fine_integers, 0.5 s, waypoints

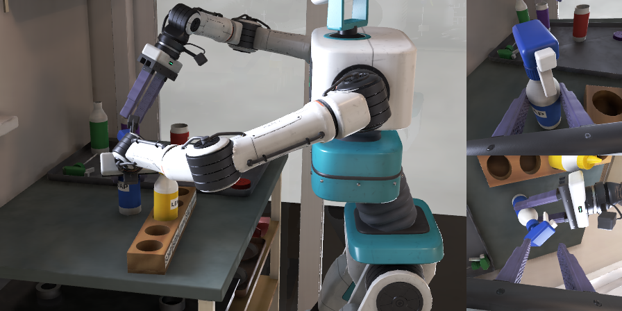R 564 -54 248, 46 28 -84, 24 88 42, 51. L 581 -54 91, 24 -82 -53, -96 -28 0, 52. Base. Camera 167 1596 701, 9 -95 -31, -100 -9 0
56445,-5434,24819,4653,26263,5123,5051,58075,-5388,9065,18606,-14050,10351,5193,0,0,0

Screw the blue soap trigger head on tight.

57617,-4921,23786,13783,27684,1018,5051,58065,-5376,8968,18606,-14065,10340,4005,-3,-3,-4
